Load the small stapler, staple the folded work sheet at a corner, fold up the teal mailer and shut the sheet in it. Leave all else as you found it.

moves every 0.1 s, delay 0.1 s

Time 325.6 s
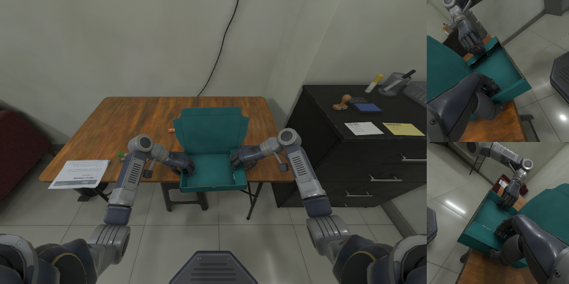C548 R534647342480598501402480503034t515522624i521572625m504571625r487572622l473574609e583622272 L469654339503600500401503490017t515465623i521433625m504432625r488432621l472434610e430626268 E500548

L500501499500500505500
L500501499500500505500
Rt500503500 L499501499500500501500
L498501499500500497500
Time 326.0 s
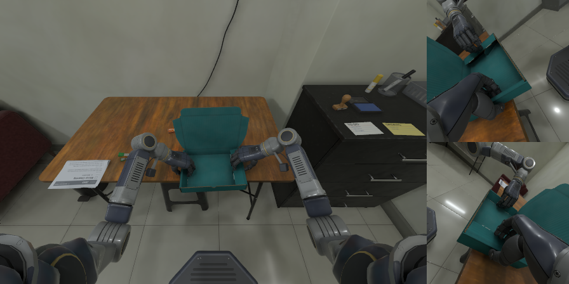C548 R533646342480598502402480503034t515523624i521572625m504571625r487572622l473574609e583622272 L469654339499600500400499490017t515466624i521434625m504433625r488433621l472434610e430626269 E500548

L498500499500500496500
Rm500496499 L498500499500500496500
L498500499500499496500t503475490i499516496m500510497l500502500
L498499499501499495500
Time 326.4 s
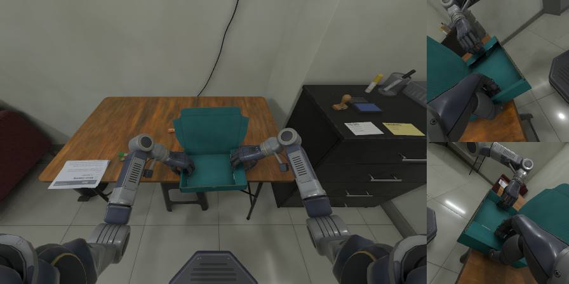C548 R533646342480598501402480503034t515523624i521572625m504571625r487572622l473574609e583622272 L469654339505600500401505490017t515465623i521434625m504432625r488433621l472434610e431626268 E500548

L498499499501500495500
L498499500500500495500
L499499500500500495500
Rt500502500 L499499499501500495500
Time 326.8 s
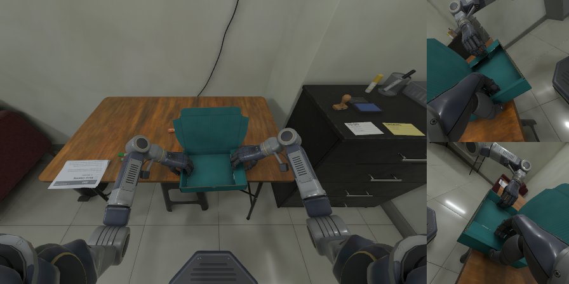C548 R534646342480598501402480503034t515523624i521572625m504571625r487572622l473574609e583622272 L469654339513599501401513490016t515465623i521434626m504433625r488433621l472435610e431627267 E500548

L499498499
hold
Rm500496500 Lt502477490i499516494r500504499l501502499
hold
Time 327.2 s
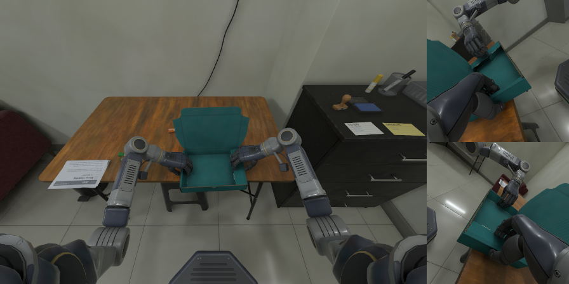C548 R534646342480598501402480503034t515522625i521572625m504571625r487572622l473574609e583622272 L469654339515599501402515491015t515464623i521435625m504433625r488433621l472435610e431627266 E500548

hold
L501500500500499501500
Rm500497499 L501500500500499504500
L501500499500500506500
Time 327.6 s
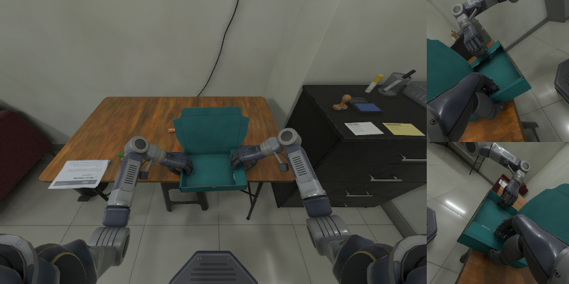C548 R534646342480598501402480503034t515522625i521572625m504571625r487572622l473574609e583622272 L469654339512599501401512490014t515464623i520435625m504434625r488434621l473436609e431627266 E500548

Rt500503499 L502500499499500506500
L501500500499499506500
L501500499500499506500
Rm500497500 L501501499500500506500
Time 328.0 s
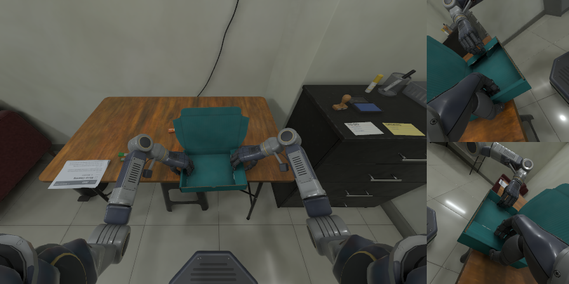C548 R534647342480598501402480503034t515523624i521572625m504571625r487572622l473574609e583622272 L469654339503600501401503490014t515465623i520436625m504435625r488435620l473437609e431626268 E500548

L501501500499500506500
hold
Rt500502500 L499501499500500499500
L499500499500500496500
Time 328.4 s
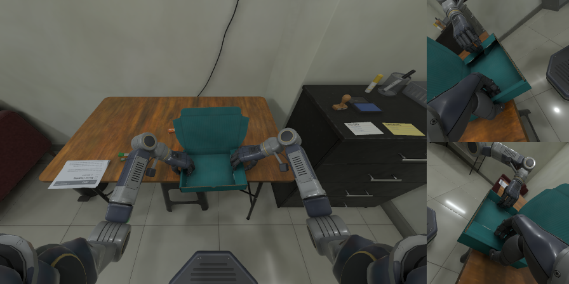C548 R534647342480598501402480503034t515523624i521572625m504571625r487572622l473574609e583622272 L470654339499600500401499490014t515465624i520437624m504435624r488435620l473437609e431626269 E500548

L499500499500500495500
L498500499500500495500
L499499499500499495500
L499499499501499495500
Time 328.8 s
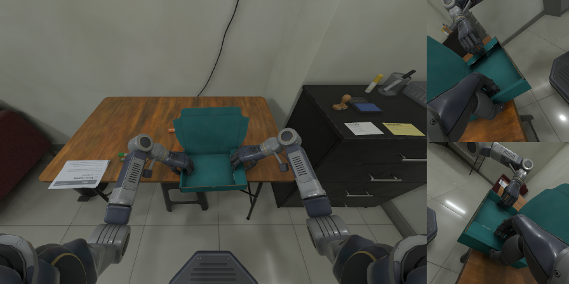C548 R534646342480598501402480503034t515522624i521572625m504571625r487572622l473574609e583622272 L469654339507600500401507490014t515465623i520437624m504435624r488435620l473437609e431626267 E500548

L499499499501500495500
L499498499501500495500
L499498500500500495500
hold
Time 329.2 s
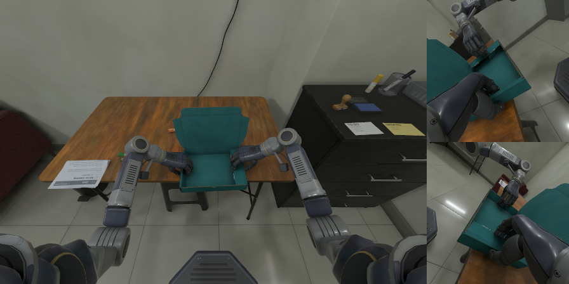C548 R534646342480598501402480503034t515522624i521572625m504571625r487572622l473574609e583622272 L469654339515599501402515490013t515464623i520436624m504435625r488435620l473436609e431627266 E500548

hold
L501499499500500503500
L502499499500499507500
L502499500500499509500
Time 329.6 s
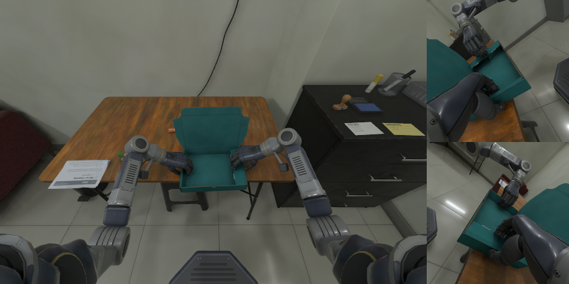C548 R534646342480598501402480503034t515522624i521572625m504571625r487572622l473574609e583622272 L469654339510600501401510490013t515464623i520437624m504435625r488435620l473436609e431627267 E500548

Rm500498501 L502499500499500510500
L502499499499500510500
L502499499499500509500
L502499500499500509500
